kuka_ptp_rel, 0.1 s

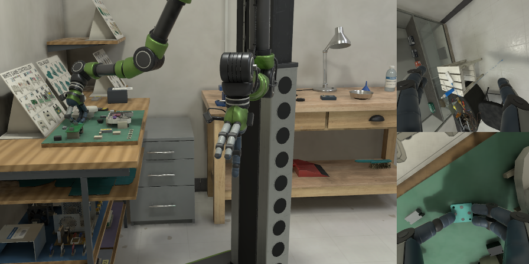R joints 53 22 63 40 -88 85, 446 -586 20, 0 0 -100, -77 -64 0, 25, tips 0 -21 128, 12 22 131, -12 22 131. L joints 43 -13 123 -1 -114 -1, 346 469 131, 43 40 -81, -60 -54 -59, 126, tips 0 75 145, 12 -74 147, -12 -74 147. Torso joints 751. Base. Camera 905 1298 474, -48 -84 -26, -87 50 -1

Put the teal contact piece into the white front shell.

R: PTP_REL {A1 -0.10, A2 -0.58, A3 2.36, A4 0.01, A5 -0.68, A6 2.00}
R: GRIP(10.2)
R: SET_thumb({thumb_x 0.0, thumb_y 1.1, thumb_z -0.4})
R: SET_index({index_x 0.0, index_y -1.0, index_z -0.5})
R: SET_middle({middle_x 0.0, middle_y -1.1, middle_z -0.5})
